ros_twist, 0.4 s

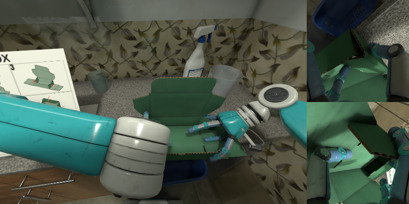R 345 -167 25, -10 70 -71, -3 71 70, 81, tips 0 -22 120, 67 0 122, 0 73 123, -70 0 121. L 303 6 54, 43 -6 -90, -12 98 -12, 46, tips 0 30 123, 96 0 109, 0 -30 123, -96 0 109. Base. Head 0 45. Camera 156 0 383, 71 0 -71, 0 -100 0

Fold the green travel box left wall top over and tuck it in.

right_twist: {linear: {x: 0.000, y: 0.000, z: 0.000}, angular: {x: 0.00, y: 0.00, z: 0.00}}
right_gripper: {position: 0.098}
right_thumb: {thumb_x: 0.000, thumb_y: 0.000, thumb_z: 0.000}
right_index: {index_x: 0.000, index_y: 0.000, index_z: 0.000}
right_middle: {middle_x: 0.000, middle_y: 0.000, middle_z: 0.000}
right_ring: {ring_x: 0.000, ring_y: 0.000, ring_z: 0.000}
left_twist: {linear: {x: 0.007, y: 0.022, z: -0.055}, angular: {x: 0.01, y: 0.20, z: 0.42}}
left_gripper: {position: 0.046}
left_thumb: {thumb_x: 0.000, thumb_y: 0.000, thumb_z: 0.000}
left_index: {index_x: 0.000, index_y: 0.000, index_z: 0.000}
left_middle: {middle_x: 0.000, middle_y: 0.000, middle_z: 0.000}
left_ring: {ring_x: 0.000, ring_y: 0.000, ring_z: 0.000}
cmd_vel: {linear: {x: 0.000, y: 0.000}, angular: {z: 0.000}}
head: {pan: 0.00, tilt: 0.00}
